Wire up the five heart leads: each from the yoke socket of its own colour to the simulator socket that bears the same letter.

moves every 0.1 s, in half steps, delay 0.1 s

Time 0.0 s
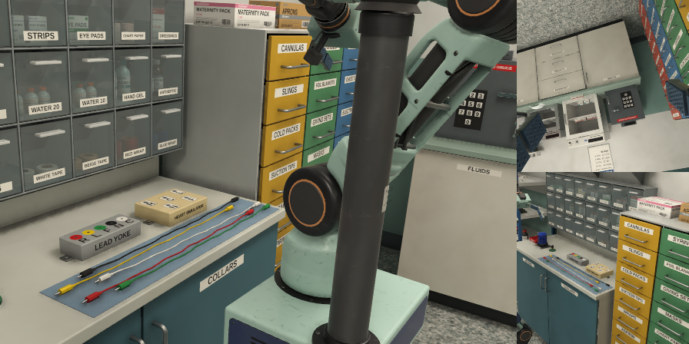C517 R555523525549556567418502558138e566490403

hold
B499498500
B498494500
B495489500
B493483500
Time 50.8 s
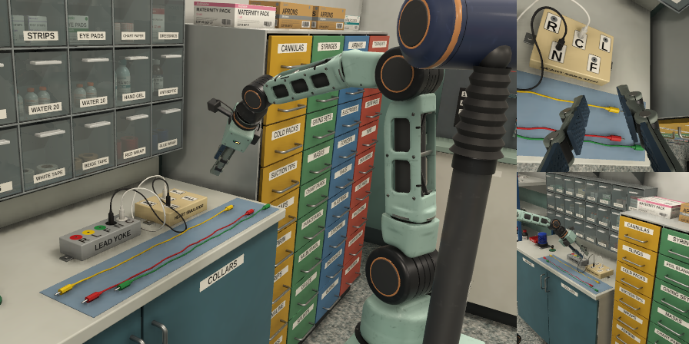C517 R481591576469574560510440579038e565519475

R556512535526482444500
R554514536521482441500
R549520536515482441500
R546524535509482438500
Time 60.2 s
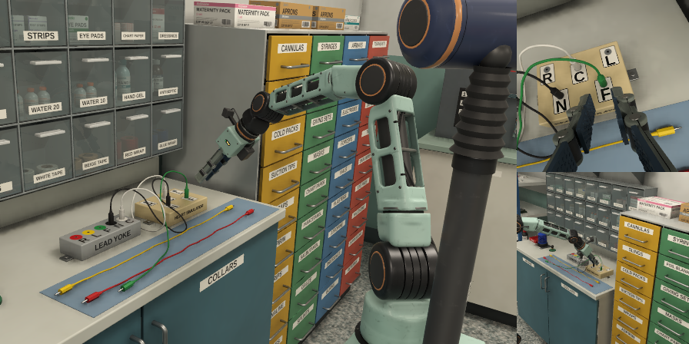C517 R470606592444576533553502585024e564527503

R515452412447520524500
R489474397441520523509
R471492392439520518500
R466500393435520511500
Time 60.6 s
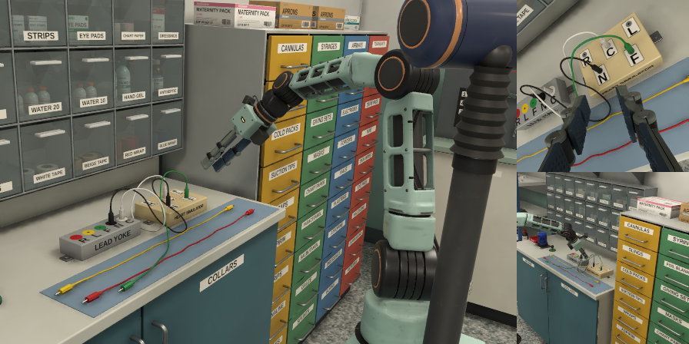C517 R476593576436575518560534572037e569522491

R463504394433520506500
R463506396434520500500
R462508398435518494500
R461510400434516489500
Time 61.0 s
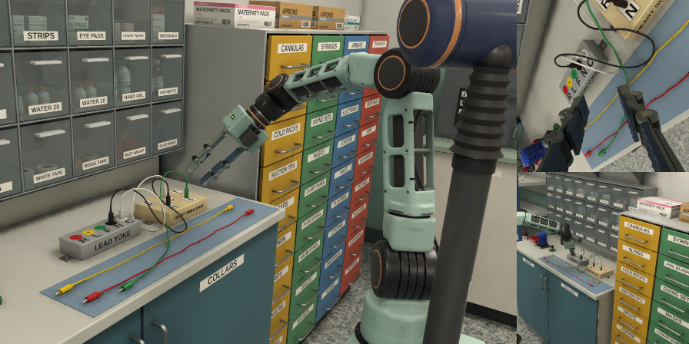C517 R469592550432573490567567533040e568521489

R462514403437516484500
R462516403440516476500
R461522404441516470500e477516540
R460528411445516467500e472522546
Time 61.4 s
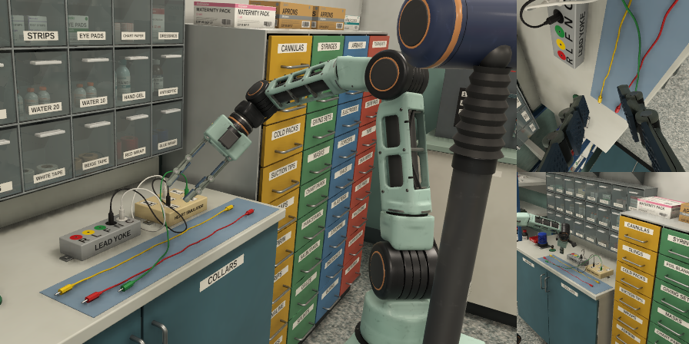C517 R460595528439570464577563491040e564523494

R460536415449516463500e462526548
R460544415452514457500
R463554423458514458500
R465560433466512460500
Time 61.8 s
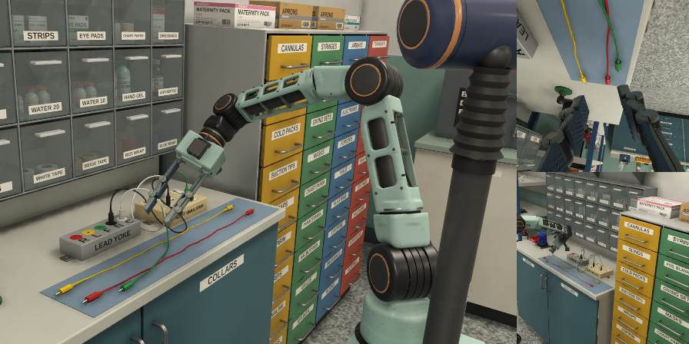C517 R453602511451569446587534465040e555529504

R471558444479508470500
R477552459490504484500
R485540471496502494500
R490528484498502499500
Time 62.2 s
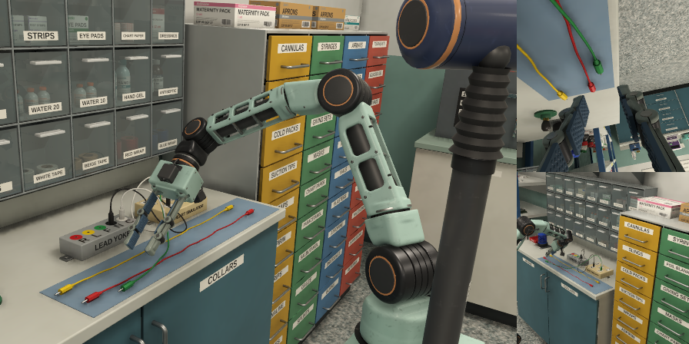C517 R445616496466567434589501455040e544535511

R497514492
hold
hold
hold
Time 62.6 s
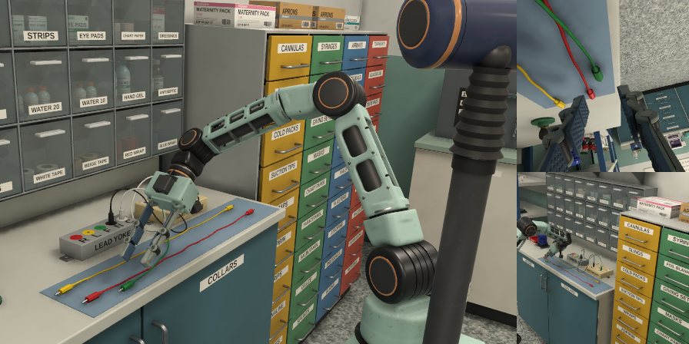C517 R444619494466566433589500454040e542537511

R493510490500500500489
R489524481500500500481
R489532481
R492532485502498501500
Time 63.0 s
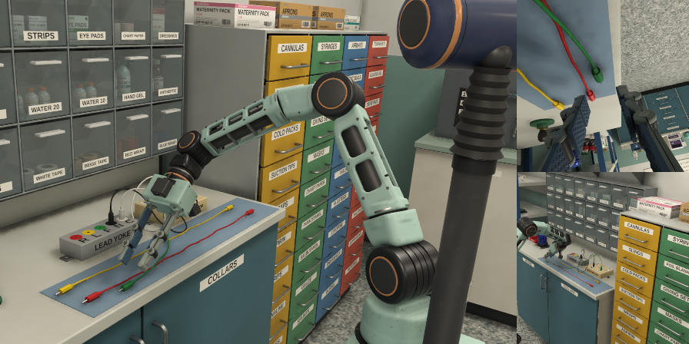C517 R443622492465566433589500454033e541537512

R493530490
R496526494
R499518497
R500512500
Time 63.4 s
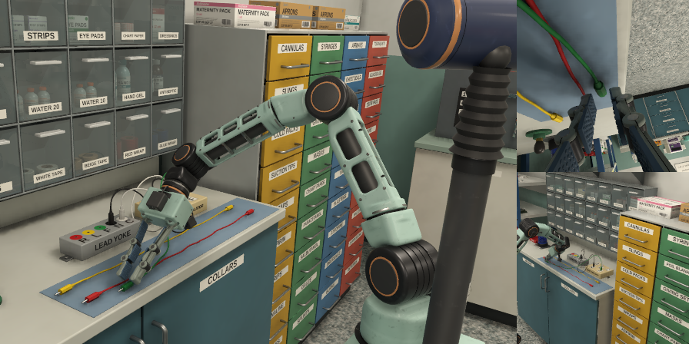C517 R441628489466566434589500455021e539539513

R500506500
R500504500
R501502498500500500479
hold
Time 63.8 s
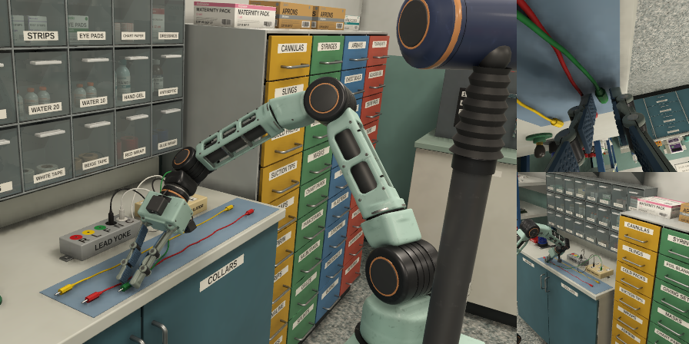C517 R441630489466566434589500455021e538540514

R500500500
hold
hold
hold
